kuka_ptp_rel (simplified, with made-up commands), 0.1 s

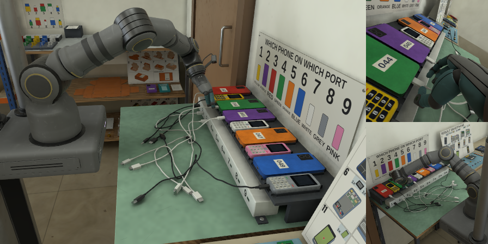R joints 7 59 57 84 96 -94 -17, 539 126 78, 33 -2 -94, -3 -100 1, 13, tips 15 21 91, 14 58 92, 6 36 62. Torso joints 565. Base. Camera 297 -776 502, 14 88 -46, 99 -15 1

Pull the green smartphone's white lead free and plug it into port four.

PTP_REL {A1 1.48, A2 -1.80, A3 0.90, A4 2.38, A5 2.18, A6 -0.93, A7 3.70}
GRIP(13.8)
